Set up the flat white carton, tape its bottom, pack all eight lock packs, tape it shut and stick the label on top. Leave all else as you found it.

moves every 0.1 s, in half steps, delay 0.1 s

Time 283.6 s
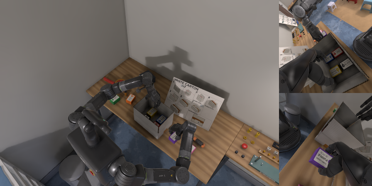C552 R552846418510599490431514571050t516513625i521578626m504578625r488577621l472590609e542805337 L509811471482597519432474568076t515499624i521408626m504408625r487407621l473406607e431784478

L498630516500498500500
L500620517
L498606516
R497502498t499518497m499495499r501498500 L498590516
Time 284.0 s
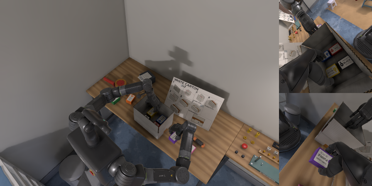C552 R552846418510599490431514571050t516513625i521578626m504578625r488577621l472590609e542805337 L509834474481597518431474567076t515499624i521408626m504408625r487407621l473406607e428796476

R497526498 L498578516
R498552499 L498574516500498500500
R497566500 L499570512e501520488
R497564500 L499566509t500497500i500502500m500503500r500503500l500502501e501518488
